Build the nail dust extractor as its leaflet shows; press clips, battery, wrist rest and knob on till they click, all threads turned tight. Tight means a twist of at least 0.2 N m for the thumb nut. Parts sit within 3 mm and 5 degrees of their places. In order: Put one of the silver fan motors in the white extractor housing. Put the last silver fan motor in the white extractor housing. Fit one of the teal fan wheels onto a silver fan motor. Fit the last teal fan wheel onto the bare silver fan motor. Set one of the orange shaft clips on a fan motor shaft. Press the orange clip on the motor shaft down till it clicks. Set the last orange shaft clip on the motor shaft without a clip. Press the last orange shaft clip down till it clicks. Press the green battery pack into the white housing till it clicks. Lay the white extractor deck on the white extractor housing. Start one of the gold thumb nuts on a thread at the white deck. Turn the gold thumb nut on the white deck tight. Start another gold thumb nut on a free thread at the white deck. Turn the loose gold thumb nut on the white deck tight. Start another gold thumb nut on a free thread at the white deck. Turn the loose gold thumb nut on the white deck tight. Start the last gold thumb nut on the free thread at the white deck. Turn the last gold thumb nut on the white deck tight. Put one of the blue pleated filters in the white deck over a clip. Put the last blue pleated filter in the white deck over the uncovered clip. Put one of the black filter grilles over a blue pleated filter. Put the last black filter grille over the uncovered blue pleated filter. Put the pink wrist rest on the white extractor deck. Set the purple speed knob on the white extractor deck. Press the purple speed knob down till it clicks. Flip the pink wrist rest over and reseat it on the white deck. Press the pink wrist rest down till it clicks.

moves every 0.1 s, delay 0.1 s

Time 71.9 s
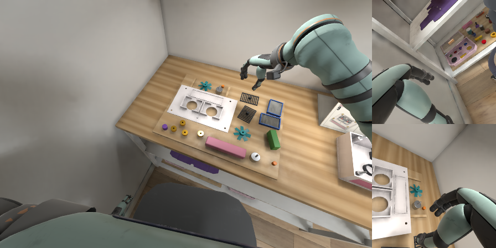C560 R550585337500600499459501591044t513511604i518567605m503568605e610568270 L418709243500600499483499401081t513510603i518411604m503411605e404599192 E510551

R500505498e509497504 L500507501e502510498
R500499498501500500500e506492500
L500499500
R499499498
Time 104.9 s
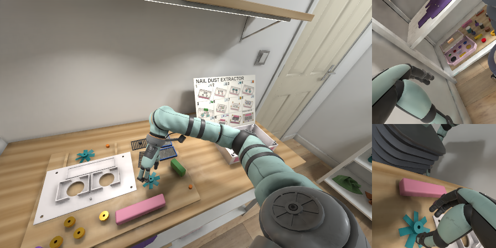C539 R481616316500600500458500409042t513512605i518566605m503567606e559582329 L435714173500600500559500420081t513510603i518411604m503411605e463604127 E463531

R500508499
R501510499t500503500i500499500m500499500
R501511499500501500500t500509498i500495499m501497499e500511495
R501511500t500502500i500498500m500498500
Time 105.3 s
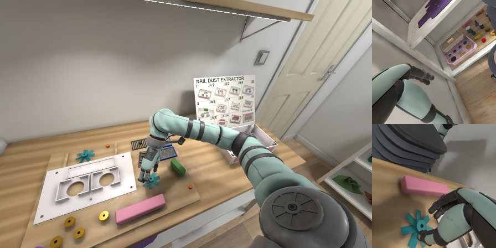C539 R481620316500600500458500409034t513516605i518562605m503563606e559584328 L435714173500600500559500420081t513510603i518411604m503411605e463604127 E463531

R500508500t501510498i499493499m500496499
R500506499t500498500i500501500m500499500
R500504499
R501502499
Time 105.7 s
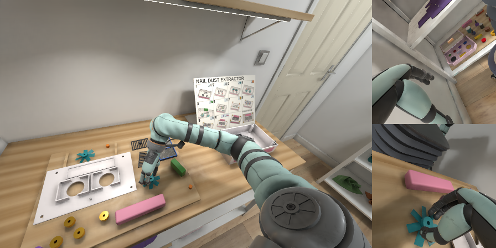C539 R481624316500600500457500410023t513523604i517558605m503560605e559588326 L435714173500600500559500420081t513510603i518411604m503411605e463604127 E463531

hold
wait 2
Rt500504500i500496500m500496500
hold
Ri500496500m500495500
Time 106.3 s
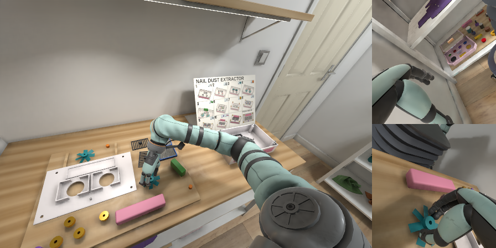C539 R481625316500600500457500410028t513519604i518560605m503560605e559588326 L435714173500600500559500420081t513510603i518411604m503411605e463604127 E463531

Rt500503500i500496500m500495500
Rt500503500i500496500m500495500
Ri500496500m500495500
Rt500501500i500496500m500497500
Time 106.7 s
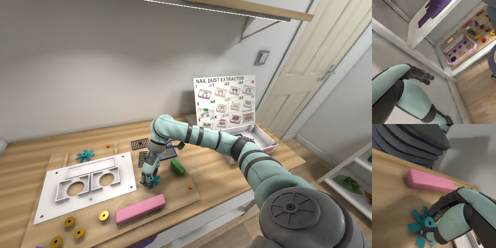C539 R481625316500600500457500410018t513523604i518555605m503554605e559588326 L435714173500600500559500420081t513510603i518411604m503411605e463604127 E463531

Rt500498500i500496500m500501500
Ri500496500
Ri500495500
Rt500504499i500499499m500498499
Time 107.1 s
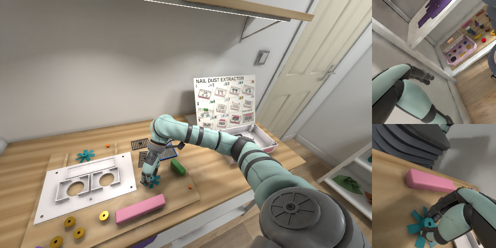C539 R481625316500600500457500410018t513522604i518551605m503553605e559588326 L435714173500600500559500420081t513510603i518411604m503411605e463605127 E463531

Rt501510498i499497498m500496499
Rt501511498i499497498m500496499
Rt501510498i499495498m500497499
R501493500t501511498i500493498m500496499
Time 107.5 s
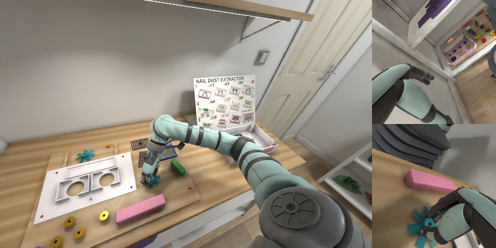C539 R481625316500600500457500410015t513524604i517550605m503552605e559588326 L435714173500600500559500420081t513510603i518411604m503411605e463605127 E463531

R501483502t501512496i500491497m500495498
R505477509500504500500t501512496
R512475520500510500500t501514496i499491497m501494498
R518478530500515500500i499491497
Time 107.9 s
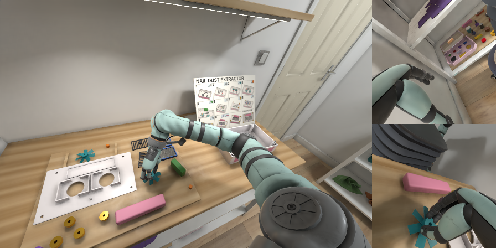C539 R482619318500600500455500411013t513525604i518549605m503552605e560584327 L435714173500600500559500420081t513510603i518411604m503411605e464604127 E463531

R524487535500517500500m501494498
R530494535500518500500t501515496i500490497
R536495530501519500500t501516495m500493497
R540495525501519500500
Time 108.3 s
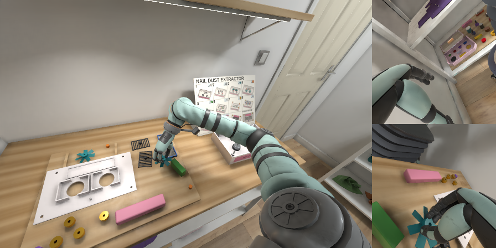C539 R492613333500600499434499425013t513525604i517549605m504551605e572578327 L435714173500600500559500420081t513510603i518411604m503411605e463604127 E463531

R542496521500518500500t501517494i499490496
R543496519500518500500t501519493i499489495m500492497e538486481
R544496517500518499500e537484479
R545496515500518499500
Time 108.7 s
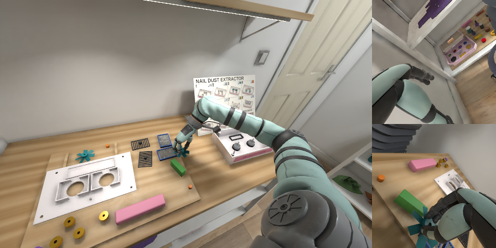C539 R510612343499600500416499446012t513525604i518548605m503551605e590571320 L434714173500600500559500420081t513510603i518411604m503411605e463605127 E463531

R545496514500518500500
R544495514500519500500
R545495514500519499500
R545496514500518499500
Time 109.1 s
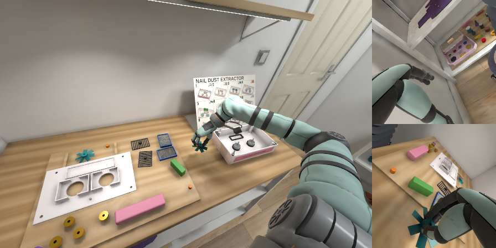C539 R530610350499600500404499473012t513525604i518548605m503551605e604561309 L434714173500600500559500420081t513510603i518411604m503411605e463604127 E463531

R545496514500518499500
R545496514500519499500
R545497514500519499500
R546497515500518499500
